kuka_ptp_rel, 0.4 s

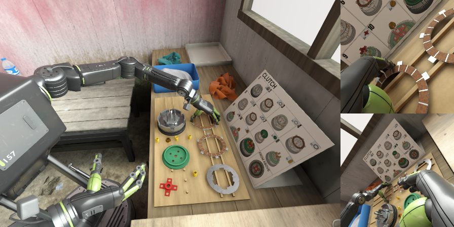R joints 34 23 -24 123 65 -62 87, 430 27 1077, -19 97 -11, 96 16 -24, 96, tips 15 -12 123, 21 106 124, 4 106 125, -13 107 122, -28 104 102. L joints 67 62 -78 68 69 -42 21, 591 490 821, 2 1 -100, -99 -16 -2, 96, tips 16 20 118, 22 -113 121, 4 -112 122, -12 -109 121, -31 -105 102. Torso joints 382. Base. Camera 648 -151 1477, -26 68 -69, 95 32 -4

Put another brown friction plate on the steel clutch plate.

R: PTP_REL {A1 -0.14, A2 0.14, A3 0.14, A4 0.29, A5 0.06, A6 -0.01, A7 0.06}
L: PTP_REL {A1 1.14, A2 1.03, A3 0.59, A4 1.80, A5 -0.24, A6 -1.92, A7 0.39}
L: SET_thumb({thumb_x -2.9, thumb_y 0.0, thumb_z 0.0})
L: SET_little({little_x 0.6, little_y 1.6, little_z 1.0})
